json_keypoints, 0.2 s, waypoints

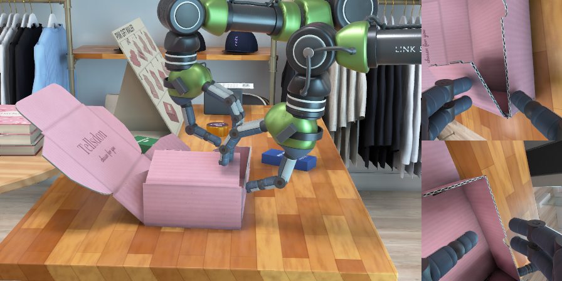R 398 -32 115, -60 17 -78, -74 26 62, 34, tips 0 -24 144, 12 27 146, -12 28 146. L 366 130 94, 68 -25 -69, -65 23 -72, 43, tips 0 31 145, 12 -30 147, -12 -29 147. Base. Camera 370 1125 422, 4 -96 -27, -100 -5 0
{"right": {"points": [469.8, -51.9, 209.1, 417.6, -38.8, 98.5, 377.7, -24.5, 132.3], "thumb": [0.0, -23.9, 144.4], "index": [11.5, 27.0, 146.4], "middle": [-11.5, 27.7, 146.5]}, "left": {"points": [284.8, 159.9, 177.3, 345.5, 137.0, 71.6, 386.6, 122.5, 117.0], "thumb": [0.0, 30.5, 145.3], "index": [11.5, -30.0, 146.8], "middle": [-11.5, -29.1, 146.7]}, "base": [0.0, 0.0, 0.000]}

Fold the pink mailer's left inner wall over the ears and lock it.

{"right": {"points": [497.5, -110.2, 220.3, 458.7, -90.7, 105.1, 423.1, -61.0, 135.4], "thumb": [0.0, -26.0, 144.9], "index": [11.5, 26.5, 146.4], "middle": [-11.5, 25.8, 146.5]}, "left": {"points": [285.3, 159.7, 176.7, 346.6, 136.7, 71.6, 386.3, 122.6, 115.4], "thumb": [0.0, 30.9, 145.3], "index": [11.5, -26.7, 146.1], "middle": [-11.5, -29.5, 147.0]}}
